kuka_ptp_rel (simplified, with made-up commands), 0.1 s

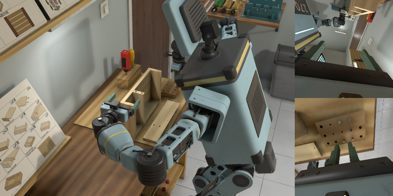R joints 121 84 -113 133 -100 79 -129, 336 -369 97, 1 0 -100, -2 -100 0, 24. L joints 121 83 -105 119 2 55 81, 383 215 332, -2 -100 -1, 100 -2 0, 105. Torso joints 436. Base. Camera -193 1407 1281, 30 -76 -58, -93 -37 0

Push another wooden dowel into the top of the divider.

R: PTP_REL {A1 -1.19, A2 -0.44, A3 -0.50, A4 -0.53, A5 -1.14, A6 -1.27, A7 0.18}
